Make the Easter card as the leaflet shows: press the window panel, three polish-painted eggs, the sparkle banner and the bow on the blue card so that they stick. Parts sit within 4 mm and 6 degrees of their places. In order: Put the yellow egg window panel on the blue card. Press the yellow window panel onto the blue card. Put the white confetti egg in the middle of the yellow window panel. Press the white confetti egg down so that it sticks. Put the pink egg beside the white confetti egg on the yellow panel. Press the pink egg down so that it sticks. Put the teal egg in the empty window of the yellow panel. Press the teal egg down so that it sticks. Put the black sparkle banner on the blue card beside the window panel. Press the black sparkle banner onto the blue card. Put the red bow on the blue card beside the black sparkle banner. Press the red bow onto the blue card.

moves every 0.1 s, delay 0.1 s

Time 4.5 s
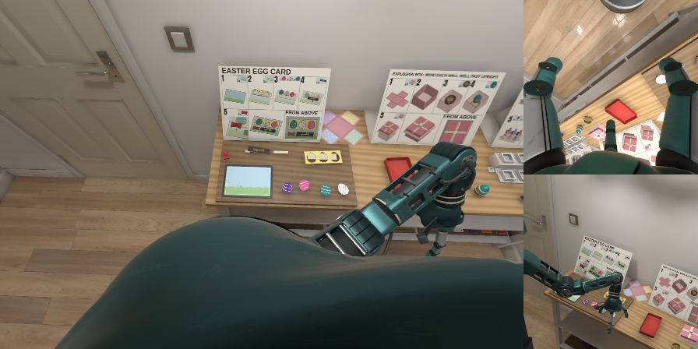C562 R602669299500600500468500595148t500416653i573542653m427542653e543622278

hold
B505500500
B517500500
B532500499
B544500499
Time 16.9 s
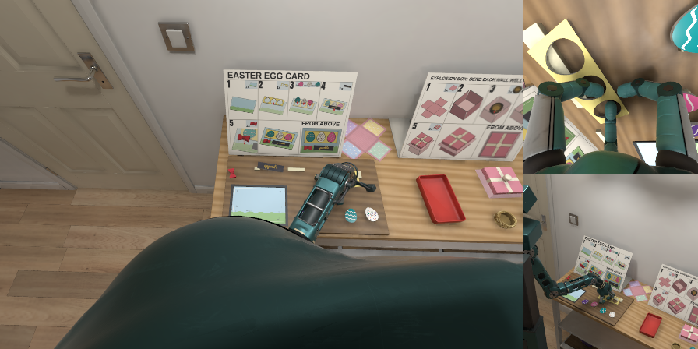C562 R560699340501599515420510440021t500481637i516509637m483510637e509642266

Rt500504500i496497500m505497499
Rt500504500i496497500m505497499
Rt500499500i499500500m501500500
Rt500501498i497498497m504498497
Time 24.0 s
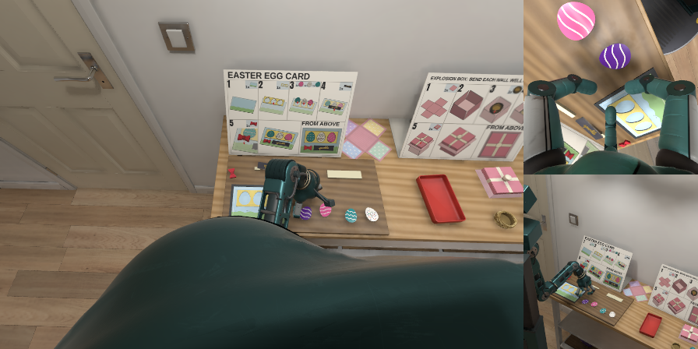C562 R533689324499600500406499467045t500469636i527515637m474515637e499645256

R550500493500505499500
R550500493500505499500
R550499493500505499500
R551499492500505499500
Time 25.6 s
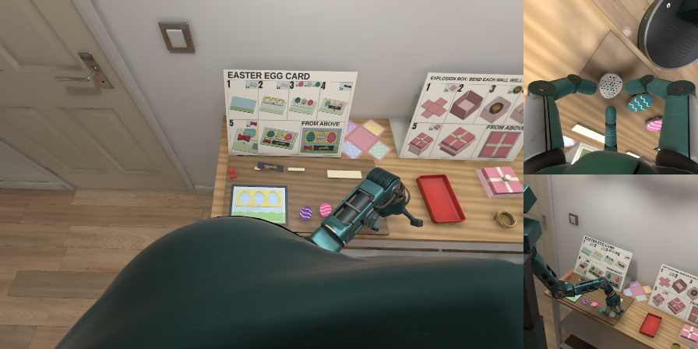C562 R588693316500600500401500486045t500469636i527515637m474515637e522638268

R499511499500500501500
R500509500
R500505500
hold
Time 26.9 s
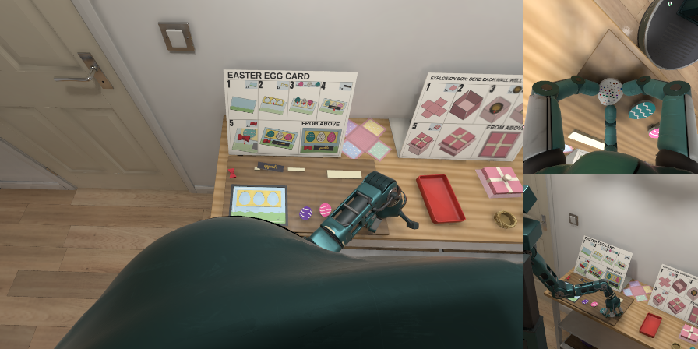C562 R587698316500600500401500485037t500473636i523513637m477514636e521638268

R493481501500501500500
R477481504500504500500
R461486507500506500500
R450493508500506500500
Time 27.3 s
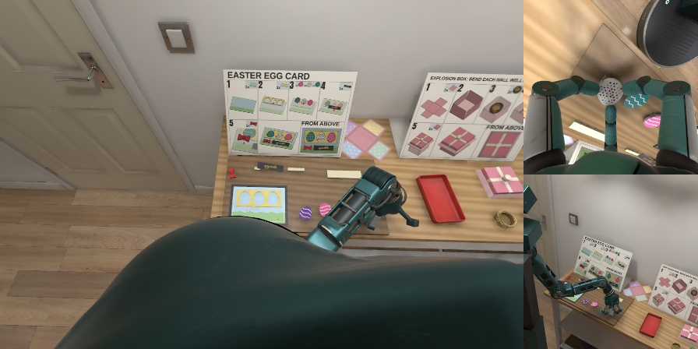C562 R580691317500600500401500489037t500473637i523513637m477514636e516640267

R447498509500507500500
R446500509500507501500
R447500509500507501500
R447500509499507501500
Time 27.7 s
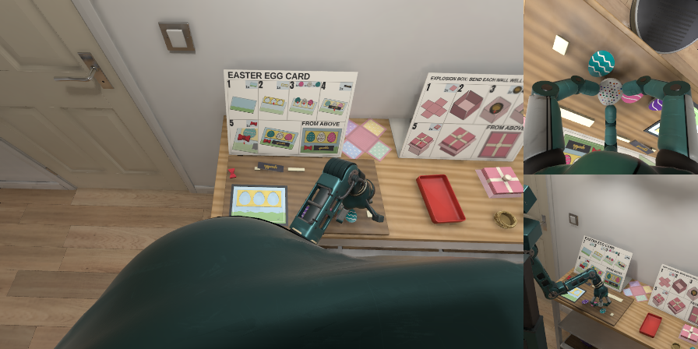C562 R561689320501600501400501498037t500473637i523513637m477513636e508643264

R446500509499507501500
R446501509500507501500
R447500509500507501500
R447500509500507501500
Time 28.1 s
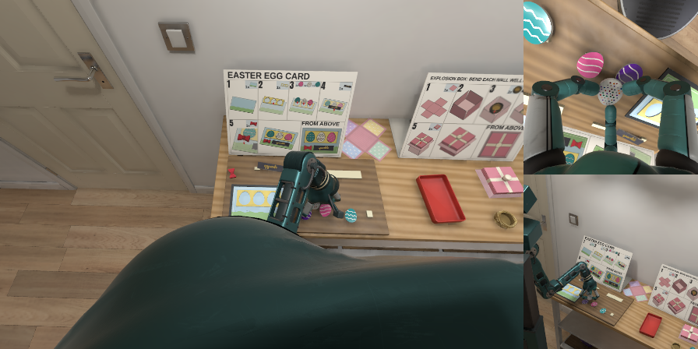C562 R534689324501600501401501510037t500473637i523513637m477513636e499644263

R447500510500507501500
R447501509502506502500
R448502509503505502500
R451505508504505502500
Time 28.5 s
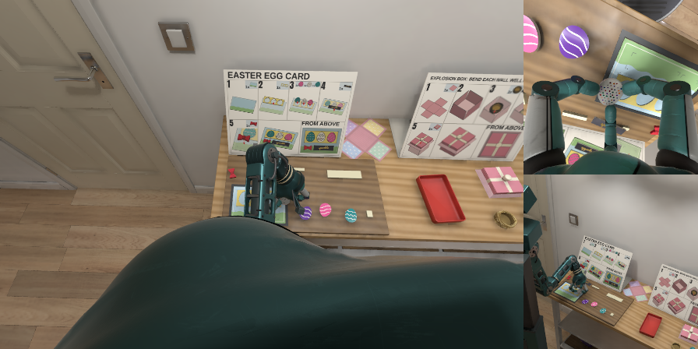C562 R514689328500600502402500519037t500473637i523513637m477513636e495643265

R457509507503505502500
R472514505498504501500
R488516504494504500500
R497510502
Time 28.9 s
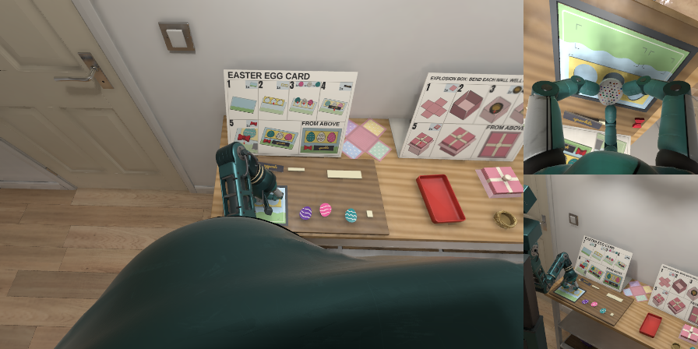C562 R497693331500600505403499526037t500473637i523513637m477513636e491643268

hold
hold
R500500499
hold
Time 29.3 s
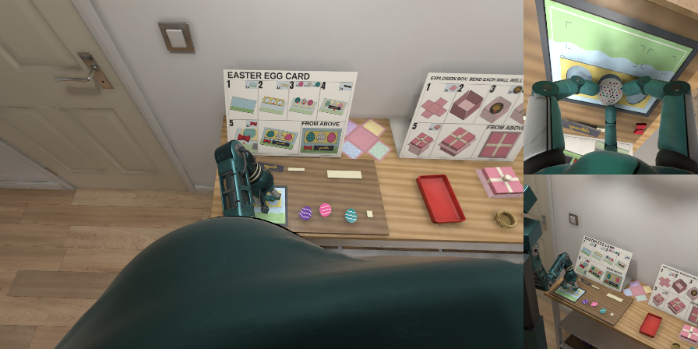C562 R496696331500600501404500528037t500473637i523513637m477513636e490642270

R500502500502499501500
R501503500504498502500
R501504500501498500500
R500505500496499498500
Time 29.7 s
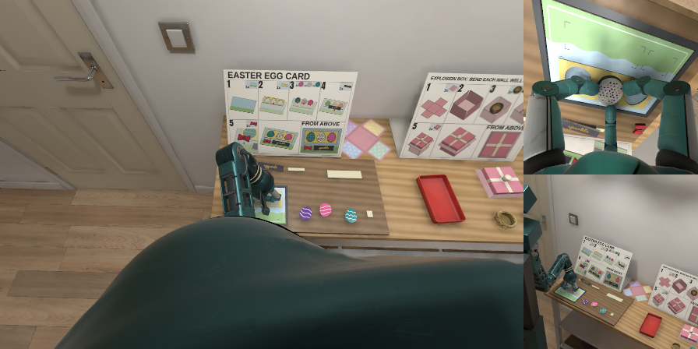C562 R496697331498600504404497526037t500473637i523513637m477513636e491642268

R500505500
R500504501498500500500
R500503500
R500502500
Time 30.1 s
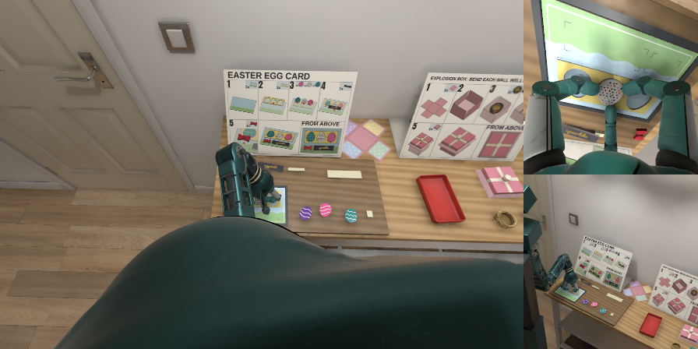C562 R496699331500600500403500526037t500473637i523513637m477513636e490642270

hold
hold
R500500500t500501499i498499499m502499499
R500499500t500501500i499500500m501500500
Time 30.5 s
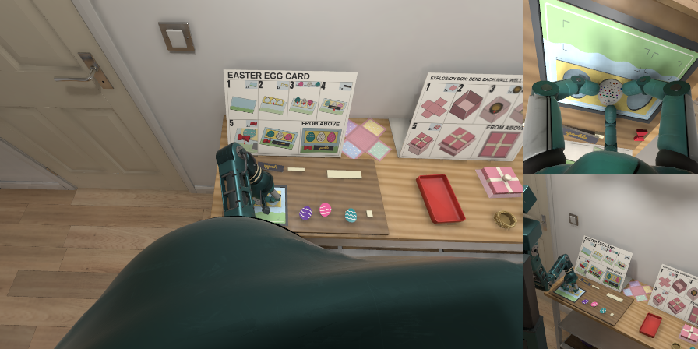C562 R496699331500600500403500526037t500473636i523513637m477513636e490642271

R500498500t500499500i501501500m499501500
R500496500t500501500i499499500m501499500
R500496499t500503499i496498498m504498498
hold
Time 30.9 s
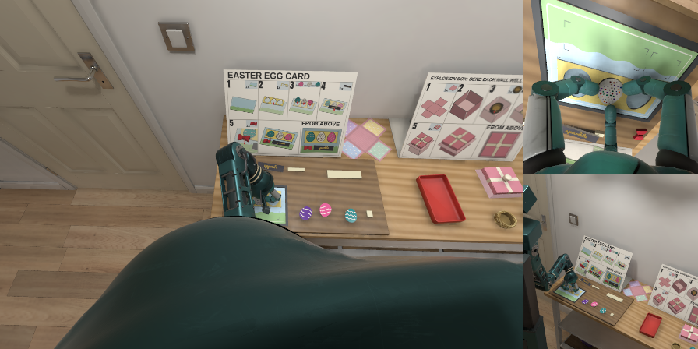C562 R496698331500600499403500526038t500473637i524514637m476514636e490642270

R501499499t500501500i498499500m501499500
R501499499t500503500i497498501m503498501
R500500499i497498501
R500501499t500504501i496498501m504498501
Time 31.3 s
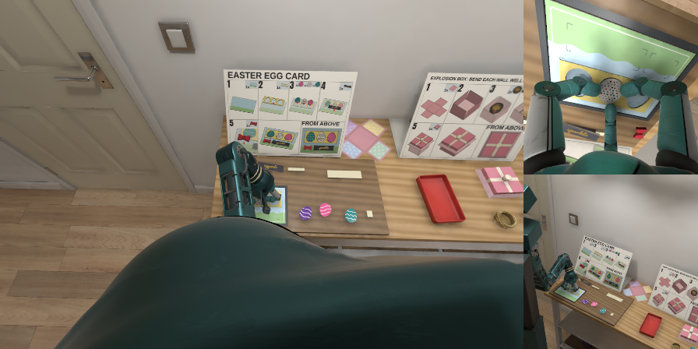C562 R496698330500600499403500526029t500477636i519511636m480511636e490642270

R500501499t500504500i496498500m504498500
R501501499t500504500m503498500
R500502499t500500499i498499499m501499499
R500503499t500501499i496498498m504498498
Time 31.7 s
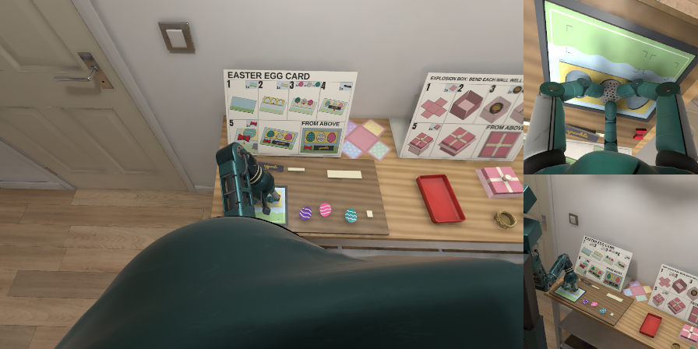C562 R496698330500600499403500526021t500481636i516509636m484509636e490642270

R500505500t500499500i499500500m501500500
R500506500t500502500i497498499m503498499
Rt500502500i498499499
hold
